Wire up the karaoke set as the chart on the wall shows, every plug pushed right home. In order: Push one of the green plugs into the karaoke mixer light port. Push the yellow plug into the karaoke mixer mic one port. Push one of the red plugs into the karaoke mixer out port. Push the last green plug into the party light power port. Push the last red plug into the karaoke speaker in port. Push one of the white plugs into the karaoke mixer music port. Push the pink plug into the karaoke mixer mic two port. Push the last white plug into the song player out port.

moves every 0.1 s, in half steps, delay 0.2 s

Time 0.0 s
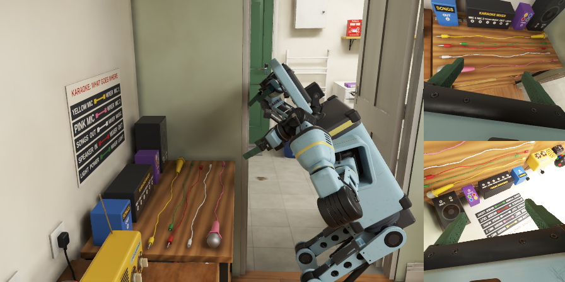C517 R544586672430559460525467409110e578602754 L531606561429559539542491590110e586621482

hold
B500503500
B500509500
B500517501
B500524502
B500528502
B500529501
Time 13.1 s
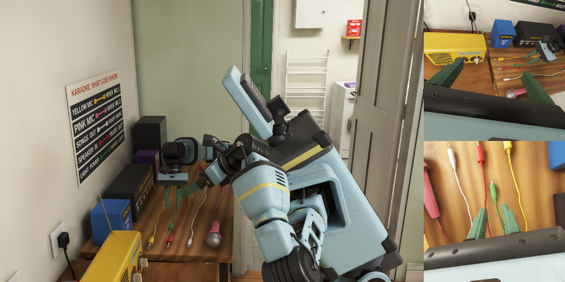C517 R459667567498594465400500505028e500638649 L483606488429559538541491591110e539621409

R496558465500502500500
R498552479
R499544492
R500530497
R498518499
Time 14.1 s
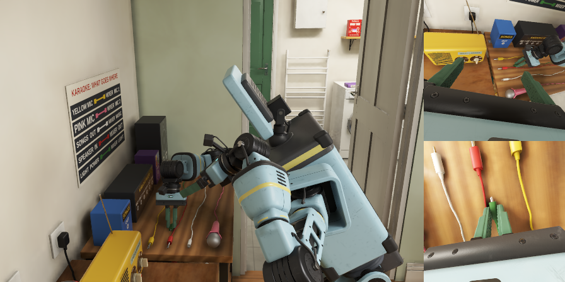C517 R458682558499594465400501505012e499644641 L484605488429559538541491591110e539621409

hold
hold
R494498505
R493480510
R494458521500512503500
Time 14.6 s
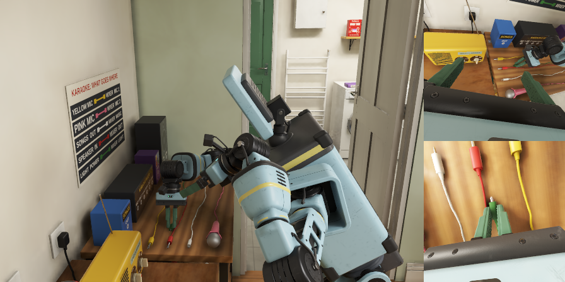C517 R458682558499594465400501505012e499644642 L483605488429559538541491591110e539621409

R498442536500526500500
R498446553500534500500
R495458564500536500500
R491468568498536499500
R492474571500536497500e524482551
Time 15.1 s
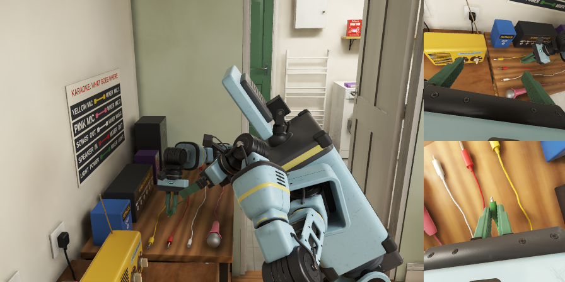C517 R457670568490594467403499526013e500640648 L483605488429559538541491591110e539621409

R492480574501536498500e527482550
R488484576500536500500e530486547
R488486576500536500500
R488488576500536500500
R488492576500536500500
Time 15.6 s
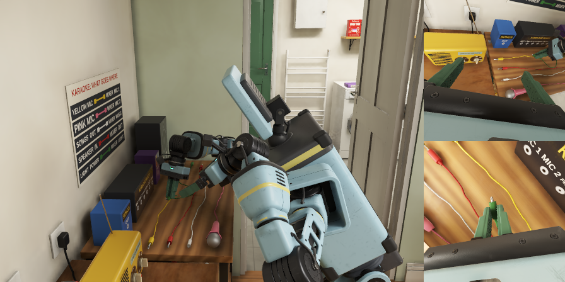C517 R454664588480594471418500557012e507636662 L483605488429559538541491591110e539621409

R486494575501536498500
R486496575501536498500
R485498576500536500500
R485500576500536500500
R484500575500538500500
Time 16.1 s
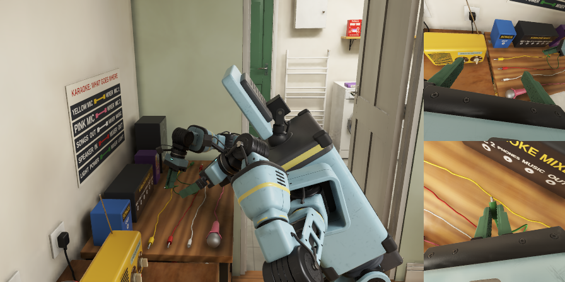C517 R451662609472594480443500582012e516634672 L483606488429559538541491591110e539621408

R484500575500538500500e525490524
R482500577500536500500e525486524
R481502576500536500500e520492517
R479506574500536500500
R477506570500534500500
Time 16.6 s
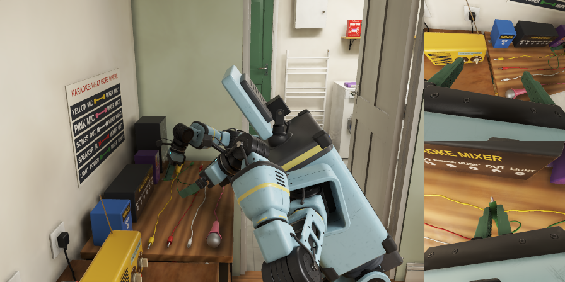C517 R446662630466594491475500597012e523632679 L483606488429559538541491591110e539621409

R476506565500532500500
R478508556500526500500
R480508543500516500500
R489504524502508501500
hold
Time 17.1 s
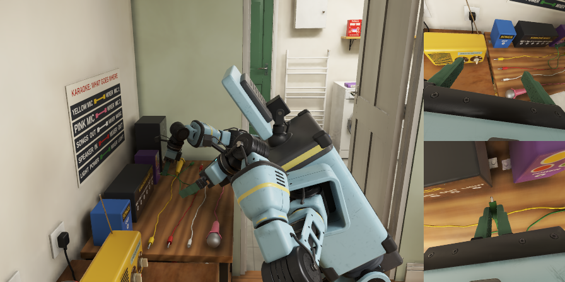C517 R440664648465594501503500600012e526632681 L483606488429559538541491591110e538621409

hold
hold
hold
R502510481499500494500
R503520462498500489500
R501526456498500489500
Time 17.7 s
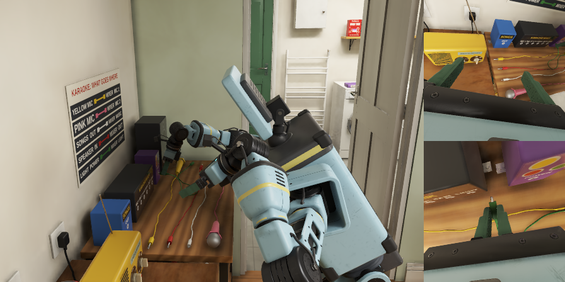C517 R440664650465594503506499600012e526632681 L483606488429559538541491591110e538621409

R497526460497500490500
R490520470499500494500
R483512480
R484506491500500500500
R487502498
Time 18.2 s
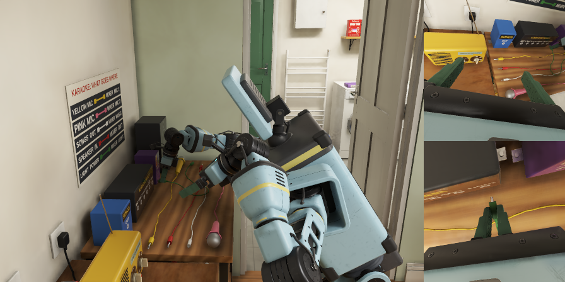C517 R439670640473596501506500600012e519635675 L483606488429559538541491591110e538621409

R489500502
R490498500
R490498500
R489500502
R489500502
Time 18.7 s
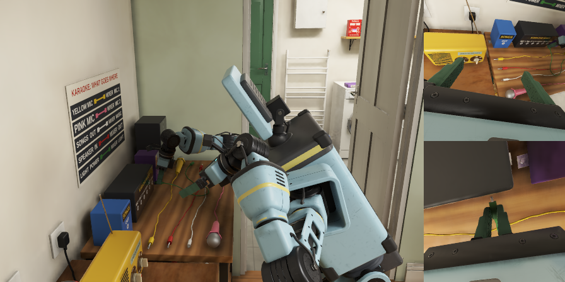C517 R435671639473596501506500600012e517635673 L483606488429559538541491591110e538621409

R490500500
hold
R493500500
hold
hold
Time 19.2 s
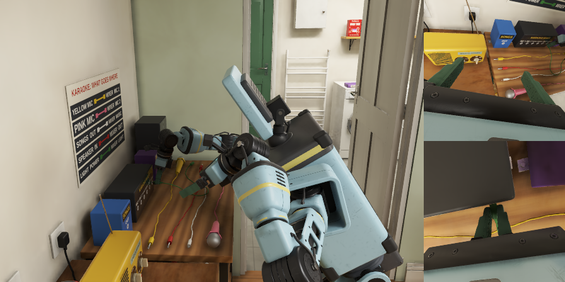C517 R434671639474597501506500600012e515635671 L483605488429559538541491591110e538621409

R486500499
R478500499
R476500499
R470500500
hold
R478500499
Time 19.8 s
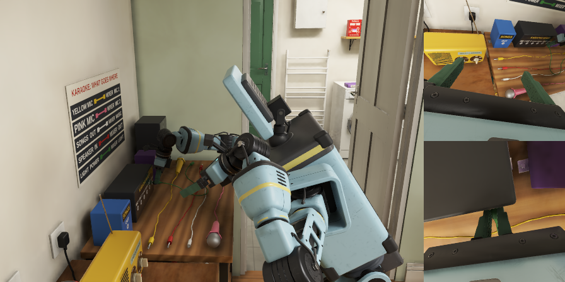C517 R433671639475597502506500600012e514634670 L484605488429559538541491591110e538621409

hold
hold
R487500498e505494506
R496500499
R500500497
R502500497
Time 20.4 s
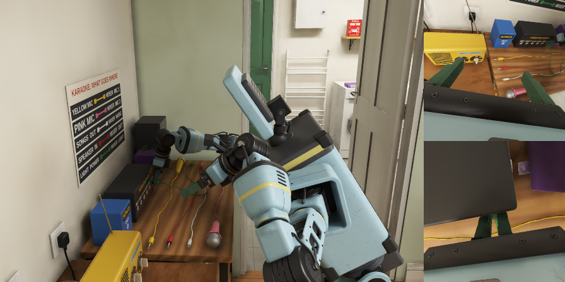C517 R432671639476597502506500600012e513634669 L484605488429559538541491591110e539621409

hold
hold
R500498497
R497500498500500500517
hold
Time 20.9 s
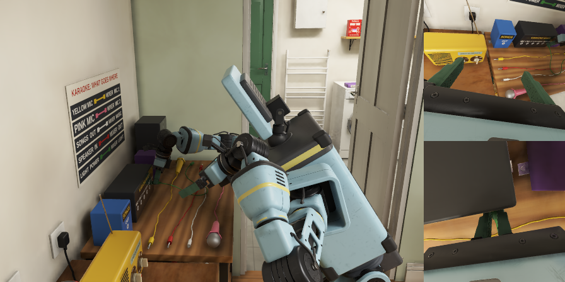C517 R432671639473596502506500600012e515634671 L483606488429559538541491591110e539621409

hold
hold
R501494498500500500503
R510474490
R520454477499496502500
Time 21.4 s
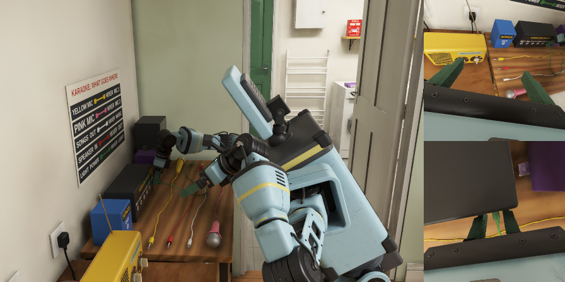C517 R432671639473596502506500600032e514634671 L483606488429559538541491591110e539621409

R523456460499484502500
R523468442500472500500
R519478432502466501500
R517486428500464503500
R515492426499462502500
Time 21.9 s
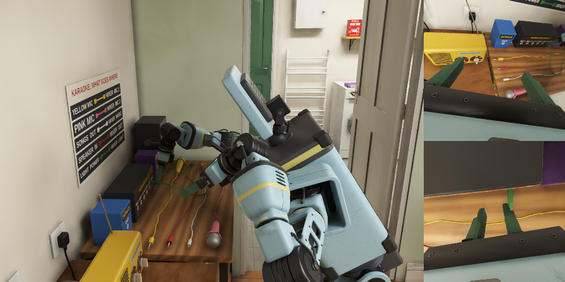C517 R437661628472596497491500600032e514631670 L483606488429559538541491591110e539621409

R512496427499462502500e485496484
R511498426499464502500e483496480
R511498426499464502500
R511498426498464503500
R510500427498464503500
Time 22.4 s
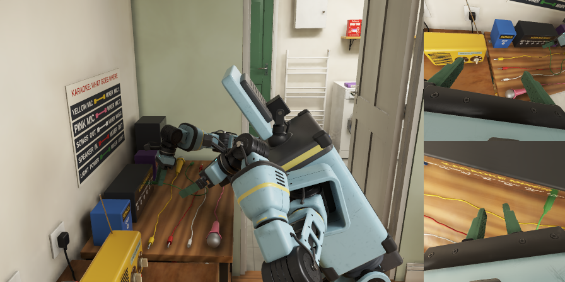C517 R440659608473595487457500590032e509631665 L483605488429559538541491591110e539621409

R507502428499462502500
R508502426499462502500
R508502426498464503500
R505504426498464503500
R505506426499464502500
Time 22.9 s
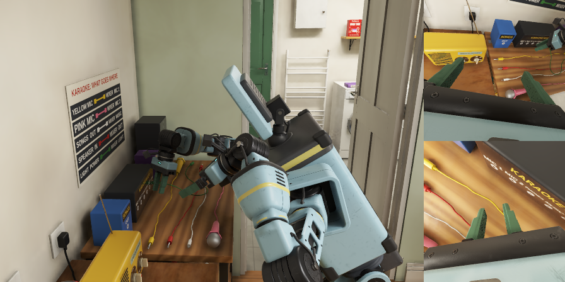C517 R442659587478595477428500569032e503632656 L483606488429559538541491591110e539621409

R506506425499464502500e478496453
R505506426499464502500
R505506426496464502500
R505508426496464502500
R504510428499464502500
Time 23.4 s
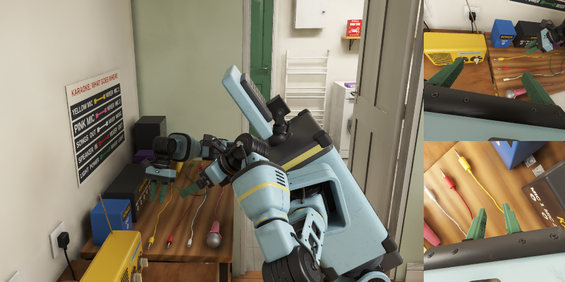C517 R444661567486594469409500541032e497633644 L483606488429559538541491591110e539621409

R504510428499464502500
R503512432497468500500
R502516444497478500500
R501516456499488502500
R501510476499494502500
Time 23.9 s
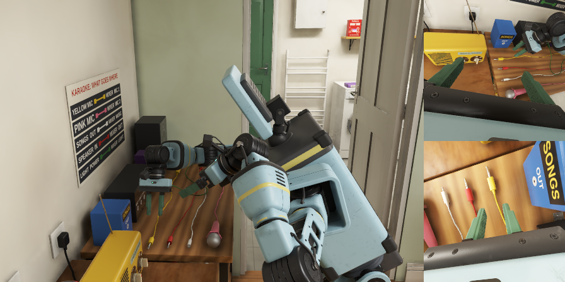C517 R445664547497593464400501509032e492633627 L483606488429559538541491591110e539621409

R500504493500498500500
hold
hold
R496516482
R489536464500498500500
